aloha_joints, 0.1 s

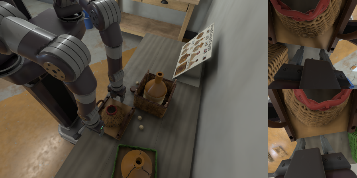R joints -2 69 23 98 5 -8 -89, 352 -181 39, -2 -1 -100, 100 -6 -2, 54. L joints -25 69 23 88 -1 1 -68, 364 46 38, -2 1 -100, -100 6 2, 55. Torso joints 893. Base. Camera 603 -359 766, -19 56 -80, 93 38 4
[-0.440, 1.206, 0.398, 1.544, -0.011, 0.017, -1.178, 0.58, -0.038, 1.196, 0.397, 1.714, 0.085, -0.148, -1.561, 0.57, 0.893, 0.000, 0.000, 0.000]

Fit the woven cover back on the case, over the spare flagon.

[-0.449, 1.199, 0.401, 1.557, -0.026, -0.013, -1.160, 0.58, -0.041, 1.186, 0.412, 1.713, -0.025, -0.164, -1.460, 0.57, 0.893, 0.000, 0.000, 0.000]
